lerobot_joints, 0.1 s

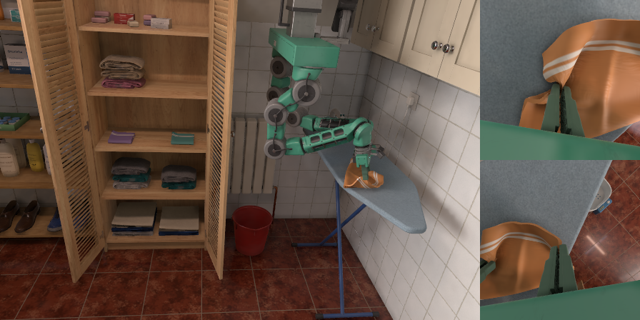R joints 18 -46 37 125 39 -124 -126, 300 -349 945, 26 -15 -95, -50 -87 0, 2. L joints -47 -5 48 61 33 -104 -161, 390 -183 890, 21 -23 -95, -87 -49 -7, 5. Torso joints 418. Base. Camera -448 -1680 1705, 11 89 -44, 99 -9 6
{"right_j1.pos": 17.9, "right_j2.pos": -46.0, "right_j3.pos": 37.2, "right_j4.pos": 125.2, "right_j5.pos": 39.2, "right_j6.pos": -123.5, "right_j7.pos": -126.1, "right_grip.pos": 2, "left_j1.pos": -47.1, "left_j2.pos": -5.0, "left_j3.pos": 47.6, "left_j4.pos": 61.4, "left_j5.pos": 32.6, "left_j6.pos": -103.9, "left_j7.pos": -161.2, "left_grip.pos": 5, "t1.pos": 418.0, "forward.pos": 0.0, "left.pos": 0.0, "turn_left.pos": 0.0}

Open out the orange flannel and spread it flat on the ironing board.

{"right_j1.pos": 17.8, "right_j2.pos": -46.0, "right_j3.pos": 37.3, "right_j4.pos": 125.2, "right_j5.pos": 39.2, "right_j6.pos": -123.5, "right_j7.pos": -125.9, "right_grip.pos": 0, "left_j1.pos": -47.1, "left_j2.pos": -5.2, "left_j3.pos": 48.3, "left_j4.pos": 61.7, "left_j5.pos": 33.1, "left_j6.pos": -105.0, "left_j7.pos": -160.8, "left_grip.pos": 35, "t1.pos": 418.0, "forward.pos": 0.0, "left.pos": 0.0, "turn_left.pos": 0.0}
